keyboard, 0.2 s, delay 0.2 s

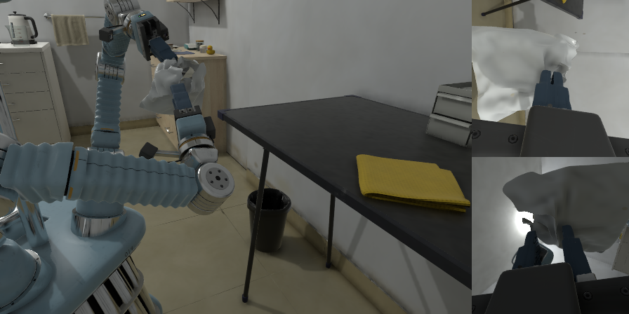R -117 145 624, -33 -55 77, -7 83 56, 30. L -148 81 710, 63 47 -62, 7 -83 -55, 2. Camera 1104, 1 41 91, 100 -1 0

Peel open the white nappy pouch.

R> d1 f2 s3 L> d8 r1 s3 q1 x2
